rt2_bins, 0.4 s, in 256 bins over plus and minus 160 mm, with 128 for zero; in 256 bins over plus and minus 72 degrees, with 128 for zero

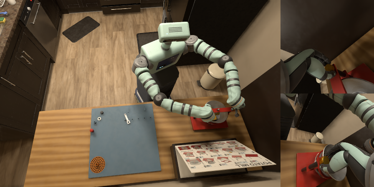R 563 16 210, -1 0 -100, -31 95 0, 23, tips 13 22 104, 18 57 106, 3 58 105. L 656 223 211, 0 1 -100, -24 -97 -1, 24, tips 13 -20 104, 18 -56 105, 4 -57 105. Base. Camera 665 -517 1207, -38 19 -90, 46 89 -1

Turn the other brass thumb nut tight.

0 128 127 128 128 127 52 244 130 143 121 128 117 123 128 123 127 128 128 127 128 129 54 252 131 104 117 127 144 122 128 136 125 128 128 128
